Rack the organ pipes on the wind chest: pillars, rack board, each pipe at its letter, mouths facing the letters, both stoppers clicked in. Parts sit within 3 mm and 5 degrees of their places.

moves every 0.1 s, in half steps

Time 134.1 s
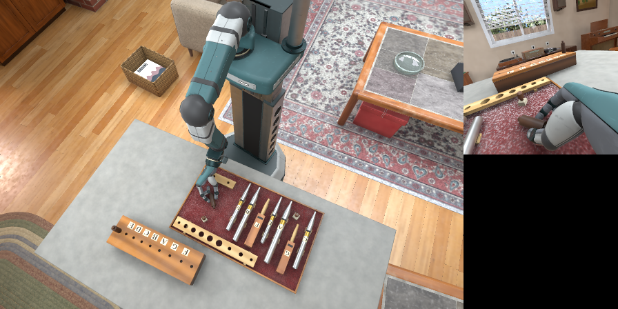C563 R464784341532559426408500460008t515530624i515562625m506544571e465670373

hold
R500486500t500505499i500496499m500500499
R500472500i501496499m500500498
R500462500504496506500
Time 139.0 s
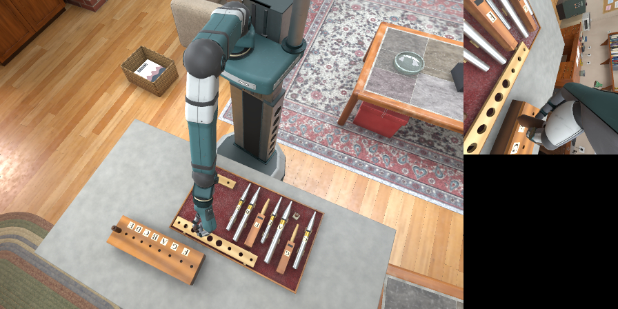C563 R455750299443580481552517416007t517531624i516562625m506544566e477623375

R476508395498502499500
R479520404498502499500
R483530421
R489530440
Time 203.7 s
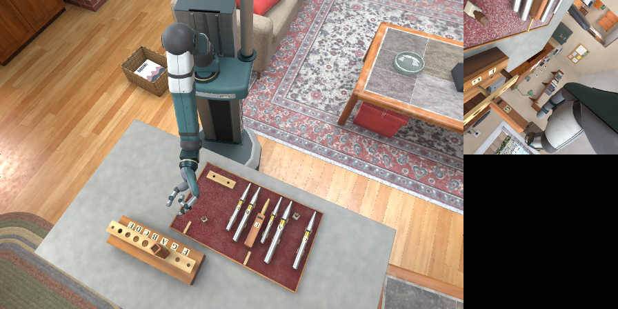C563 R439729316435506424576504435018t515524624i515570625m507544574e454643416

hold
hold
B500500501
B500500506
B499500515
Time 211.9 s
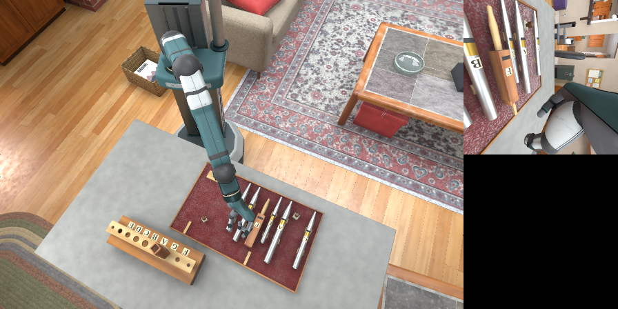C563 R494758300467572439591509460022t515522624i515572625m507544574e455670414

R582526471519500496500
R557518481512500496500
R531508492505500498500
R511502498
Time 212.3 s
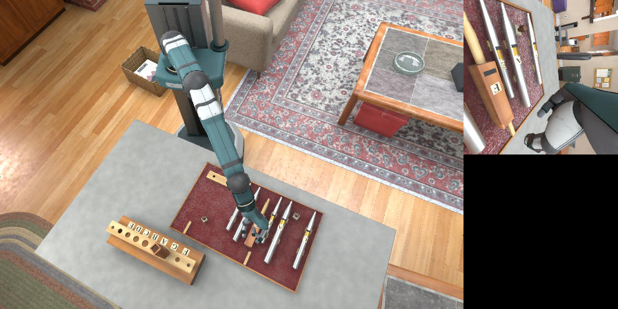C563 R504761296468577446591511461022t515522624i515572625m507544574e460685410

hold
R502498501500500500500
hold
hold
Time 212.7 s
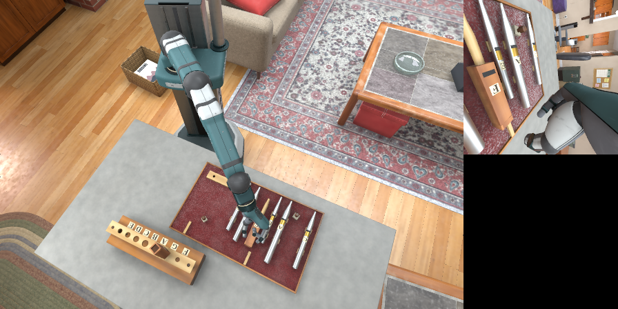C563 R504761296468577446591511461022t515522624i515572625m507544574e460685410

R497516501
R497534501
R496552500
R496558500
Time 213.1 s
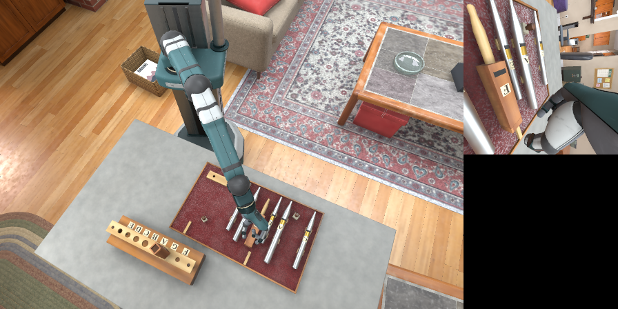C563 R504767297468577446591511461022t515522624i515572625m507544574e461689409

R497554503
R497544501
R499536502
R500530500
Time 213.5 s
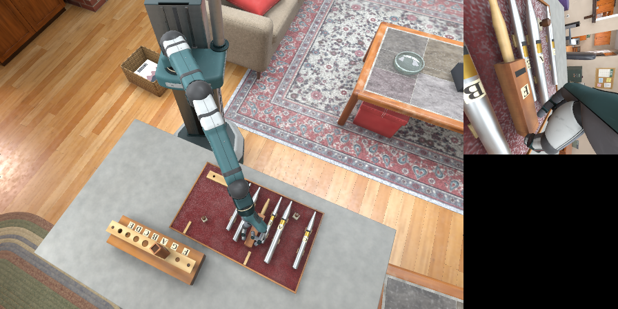C563 R503778297468577446591511461022t515522624i515572625m507544574e461695408

R500526500
R500522500
R499514502
hold
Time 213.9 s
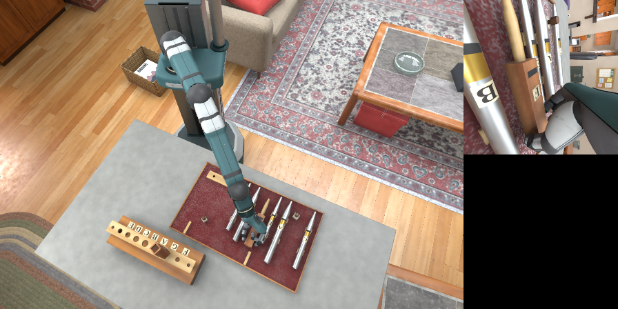C563 R503782297468577446591511461022t515522624i515572625m507544574e461698407

R500500500
hold
Rt500506500i500495500
hold
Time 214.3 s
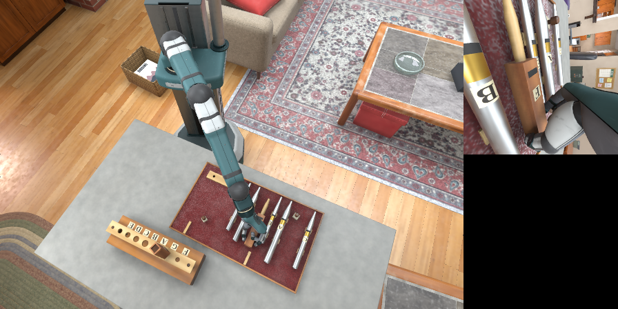C563 R503782297468577446591511461018t515524624i515570625m507544574e461698407

Ri500495500
Rt500501500i500499500
Rt500505499i501494499m500500499
Rt501509498i502490498m500500497
Rt501512497i502488497
Rm500500497
Rt501512497i501488497m500500497
Rm500500497
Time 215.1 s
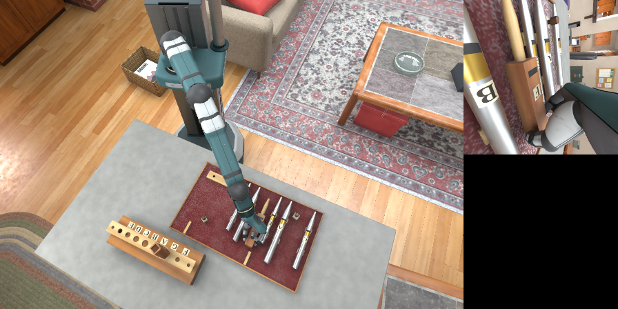C563 R503782297468577446591511461014t515527624i516568625m507544569e461698407

Rm500500497
R500498500
R500488500499502497500t501509498i501491498m500500497
R499476502t501508498i501492498m500500497
R499466502499502497500t501507498i501493498m500500497
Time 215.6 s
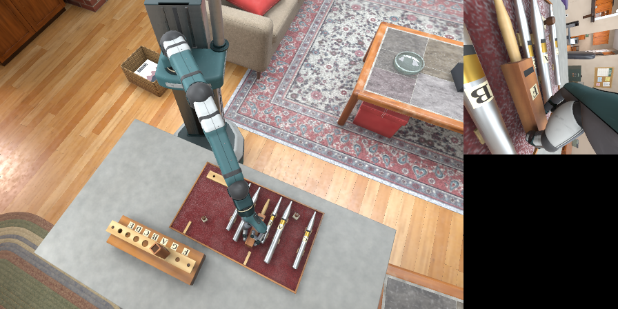C563 R503780297468577445591509460015t515526624i515568625m507544565e461696408

R500458504499502497500t500506499i501493499m500501498
R502444507498502495500i501494499m500501500
R505428510m500500501
R506418513499500497500t500506499
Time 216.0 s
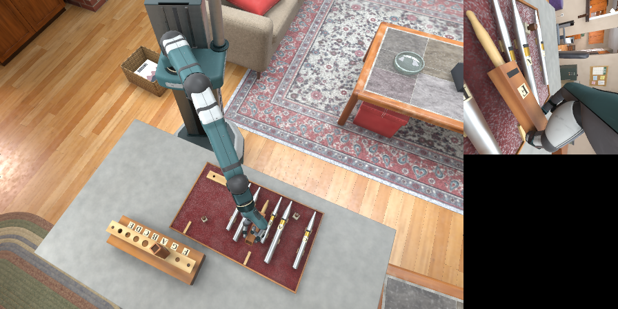C563 R504768298470577444591506459015t515526624i516568626m507545564e460685410

R507416515497500497500i500494499m500499501
R509424521493496497500t500505499m500500501
R509436523485492499500
R507452522477490500500m500500501
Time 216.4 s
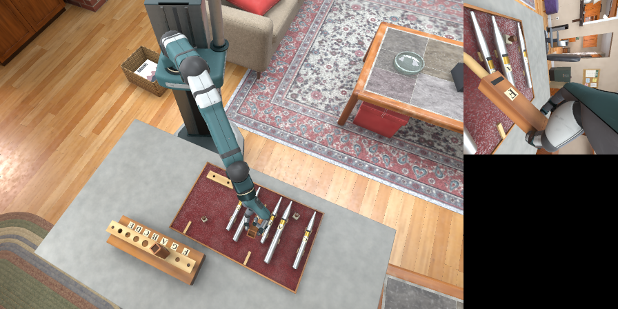C563 R506752302472574439592502461015t515526624i515568626m507544565e460671415

R506462519470488501500
R505470521467488502500
R505472521468488505500
R507472520467488507500
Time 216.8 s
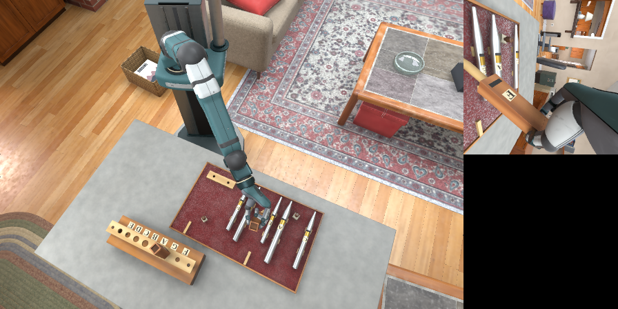C563 R507744306477557421595496470015t515526624i515568626m507544566e459663420

R507472520467488507500
R503472514469490509500
R500468506468492511500i501495499m500500501
R499466504468492511500
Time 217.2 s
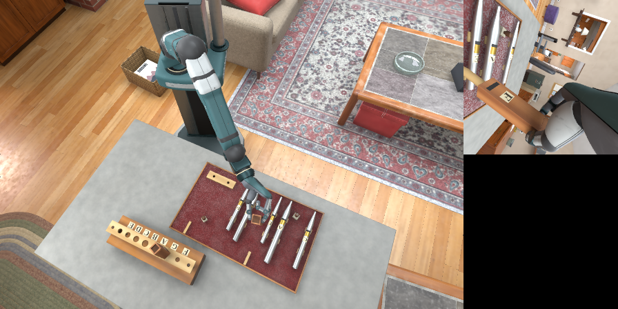C563 R509737309481536408598496478015t515526624i515568626m507544566e459660422

R499464502467494513500
R499464502469494514500
R498466499472496511500
R498474499477498509500
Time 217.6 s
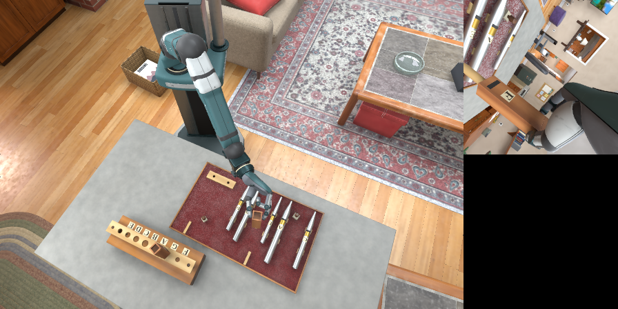C563 R509728309483513402598501483015t515526624i515568626m507544567e459659423

R498482499485498507500
R500490500492500503500
hold
hold
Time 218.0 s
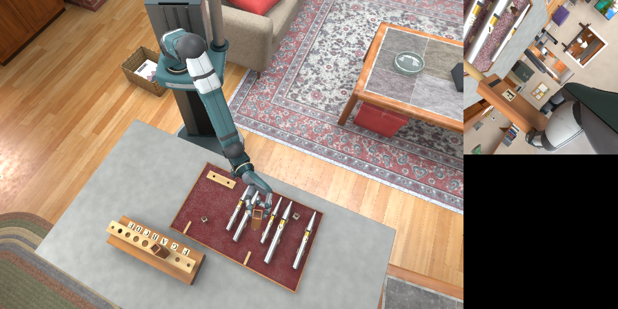C563 R509726309483505402599503483015t515526624i515568626m507544567e459659423

hold
R488490498t500508498i501491498
R476478495500504500500t500511497i501489497m500500498
R464468493500506500500i501488497
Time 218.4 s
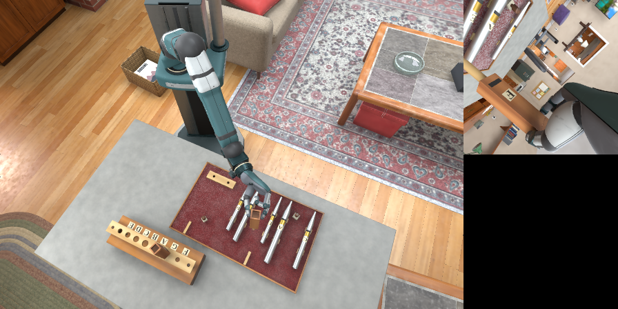C563 R506723308482505402598503482014t515527624i515568626m507544566e458657424

R457460490500506500500m500500497
R447450486500508500500t501511498m500501498
R435444484503510499500
R419448482503512499500
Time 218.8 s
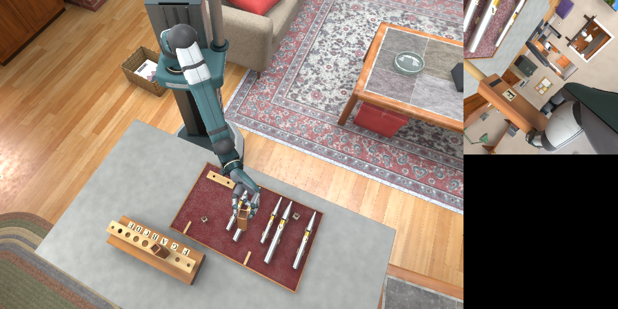C563 R497715306477505403597503477015t515526624i515567625m507545564e452651427

R405456479503514499500
R398470476503516499500
R394482475503516499500
R392490474503518499500
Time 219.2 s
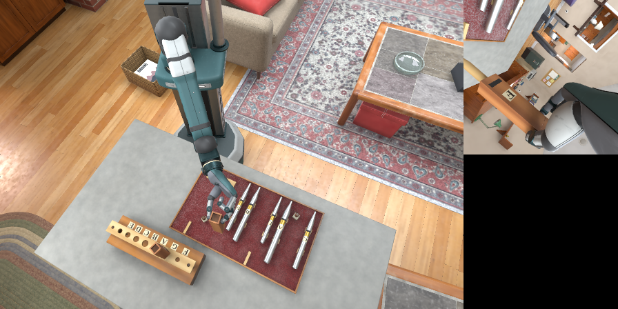C563 R477707302467507406594502467015t515527625i515567625m507545563e445647428

R392490474500518500500
R395488473500516500500
R400490471503516499500
R417496460503514499500
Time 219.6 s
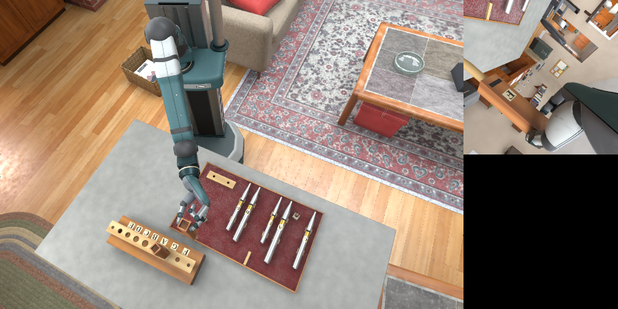C563 R453705296455509411589502455015t515527625i515567625m507545563e438646427

R436500450500512500500
R456504447500508500500
R471506453500506500500
R480506462
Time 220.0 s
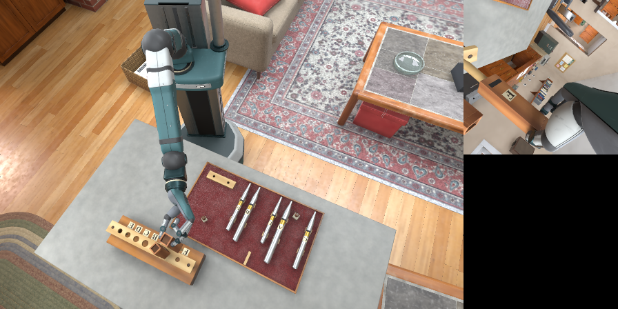C563 R442706285449509414586502449015t515527625i515567625m507545563e435652421

R486506469500502500500
R490510475500502500500
R493510480t499511497m500500499
R496506488
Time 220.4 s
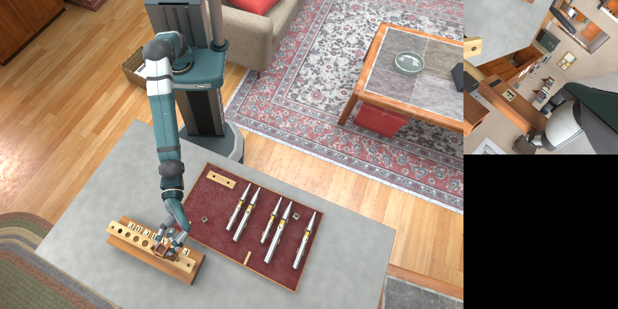C563 R440708279448509415585502448015t515527625i515567625m507545563e434657417

hold
R500500500
hold
hold
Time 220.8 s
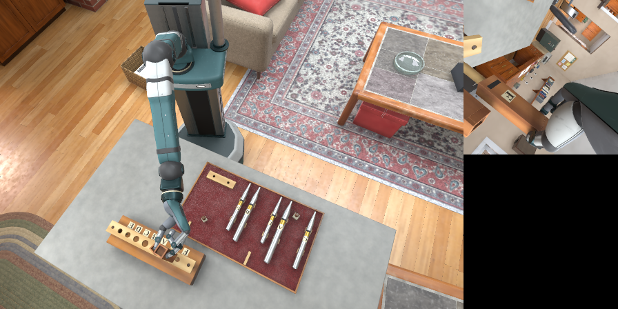C563 R439708279448509415585502448015t514527624i515567625m507545562e434658416

R499504502501500498500
R499508502
R500512500501500498500
R500514500
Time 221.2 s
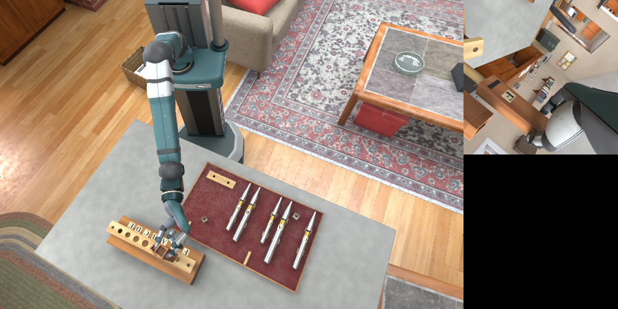C563 R439710279448510415585502448015t514527624i515567625m507545562e434659416

hold
hold
hold
hold
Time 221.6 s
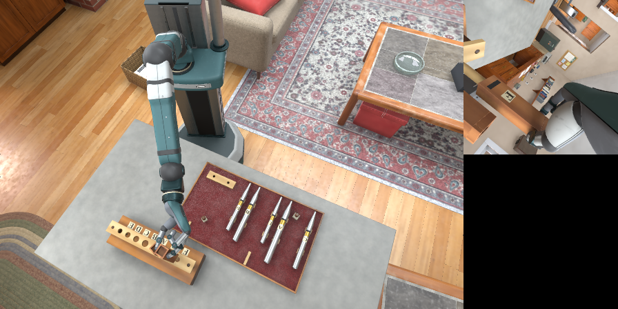C563 R439711279448510415585501448015t514527624i515567625m507545562e434659415

R498516499
R499532497501500498500t502511497
R499544497
R500544500
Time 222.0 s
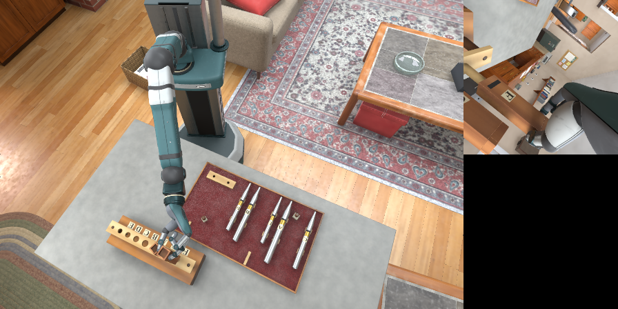C563 R439718278448511415585501448015t515527624i515567625m507545562e434662414

R499540502
R500534500
R500520500
hold
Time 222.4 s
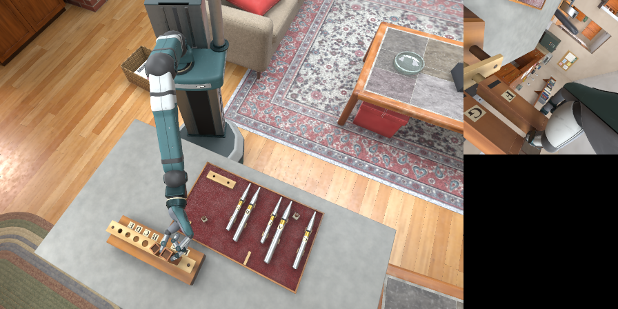C563 R439723278448511415585501448015t515527624i515567625m507545562e434665411

hold
hold
R501506498
R501514498
R500518500
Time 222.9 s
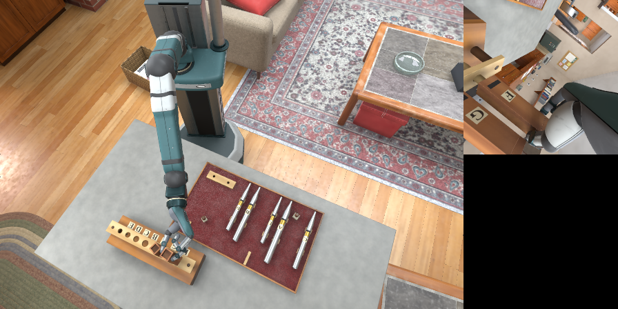C563 R439725278448511415585501448015t515527624i515567625m507545562e435666411

R500516500
R500510500502500501500
R500504500
hold
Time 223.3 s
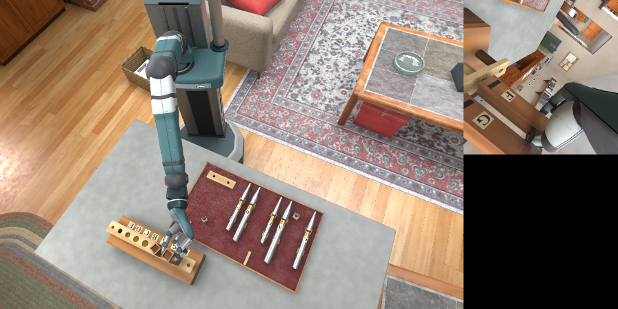C563 R439727278448511415585502448015t515527624i515567625m507545562e435667410

hold
Rt500505499i501494499
Rt501500500i500499500
Rt500498500i500502500
Rt500497500i500503500
Ri500503500
hold
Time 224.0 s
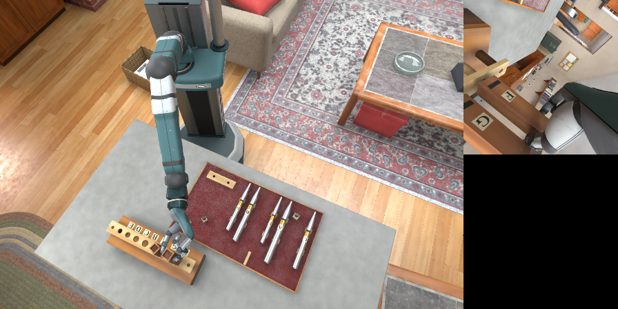C563 R439727278448512415585502448020t515523624i515571626m507545562e435667410

Rm500499502
hold
hold
hold
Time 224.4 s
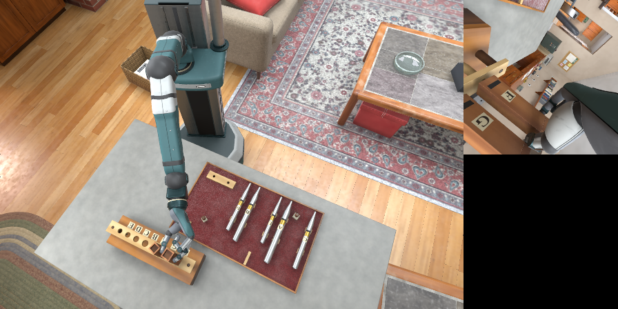C563 R439727278448512415585502448020t515523624i514571626m507544564e435667410

hold
R509498516500498500500
R521496534500496500500
R539500545501494496500m500500503
